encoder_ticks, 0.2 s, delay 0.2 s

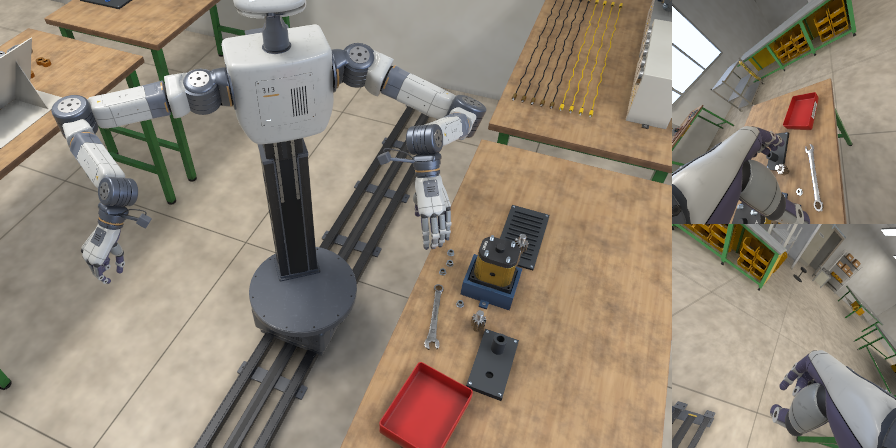R joints 75 90 -79 112 52 -76 78, 474 -531 217, 0 0 -100, 65 -76 0, 12, tips 15 28 124, 15 66 125, 6 43 74, -10 40 66, -22 39 60. L joints 66 50 -50 106 56 -85 38, 596 244 283, 0 0 -100, -99 11 0, 96, tips 15 8 124, 21 -103 125, 4 -105 125, -12 -105 122, -28 -102 103. Torso joints 816. Base. Camera 1525 -187 1372, -67 15 -73, 25 97 -3
2903,3068,1146,3324,2644,1180,2931,12,15,28,124,15,66,125,6,43,74,-10,40,66,-22,39,60,2795,2621,1478,3256,2686,1079,2481,96,15,8,124,21,-103,125,4,-105,125,-12,-105,122,-28,-102,103,816,0,0,2048

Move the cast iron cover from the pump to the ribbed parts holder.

2903,3067,1146,3324,2643,1180,2931,12,15,28,124,15,65,125,6,43,74,-10,40,65,-21,39,60,2718,2728,1529,3129,2863,1242,2122,96,15,10,123,21,-104,124,4,-104,125,-13,-105,122,-28,-102,103,816,0,0,2048
